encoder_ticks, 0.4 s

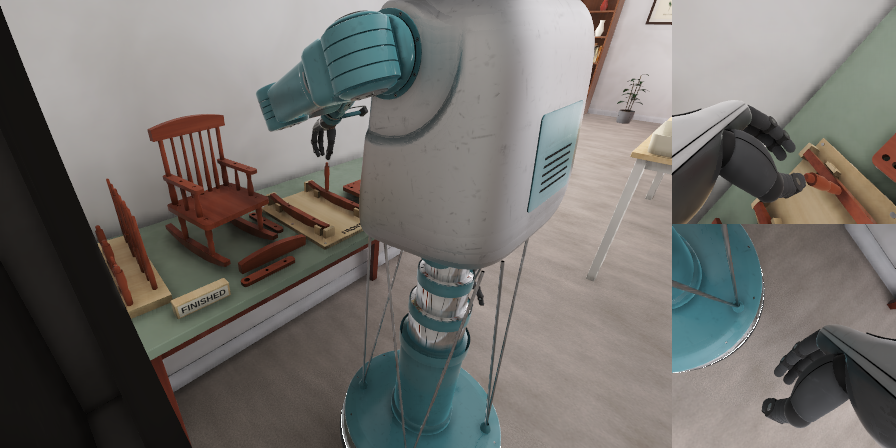R joints 5 33 -81 54 -159 23 -123, 31 -302 465, -67 -6 -74, 74 7 -67, 30, tips 15 24 124, 21 69 125, 4 69 125. L joints 74 -5 -86 70 32 -76 73, 537 -104 889, 0 1 -100, -99 12 0, 27, tips 15 -26 124, 24 -67 125, 7 -68 125. Torso joints 319. Base. Camera -312 638 1260, 64 -60 -49, -68 -73 0
2106,2427,1127,2664,244,2313,653,30,15,24,124,21,69,125,4,69,125,2895,1986,1065,2846,2409,1188,2883,27,15,-26,124,24,-67,125,7,-68,125,319,0,0,2048

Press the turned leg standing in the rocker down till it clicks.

2106,2426,1127,2661,245,2311,652,30,15,24,124,21,69,125,4,70,125,2899,1982,1066,2823,2415,1207,2875,27,15,-25,124,24,-67,125,7,-69,125,319,0,0,2048
